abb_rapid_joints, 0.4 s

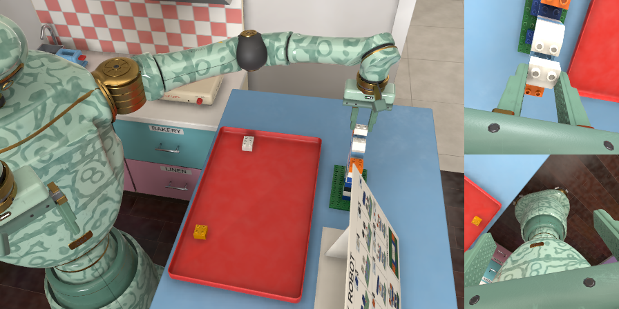R joints 142 23 -94 93 -94 126 -152, 405 -78 473, 0 0 -100, 0 -100 0, 110. L joints 94 75 -73 52 -140 122 -122, 438 676 233, 0 -1 -100, -83 -56 0, 30. Torso joints 287. Base. Camera 828 -48 964, -54 42 -73, 66 75 -6
T_ROB_R: MoveAbsJ [142.5,23.2,-93.5,92.9,-94.1,126.0,-152.0], vmax, fine, tool0;
T_ROB_R: g_MoveTo 110.0;
T_ROB_L: MoveAbsJ [94.1,75.0,-73.3,52.2,-139.8,121.8,-121.7], vmax, fine, tool0;
T_ROB_L: g_MoveTo 30.4;
Set_torso [287.2];
Set_base [0.0,0.0,0.0];

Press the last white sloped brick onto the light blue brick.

T_ROB_L: MoveAbsJ [93.0,75.0,-73.0,52.2,-138.8,120.0,-120.8], vmax, fine, tool0;
T_ROB_L: g_MoveTo 0.0;
Set_base [0.0,-0.1,0.0];
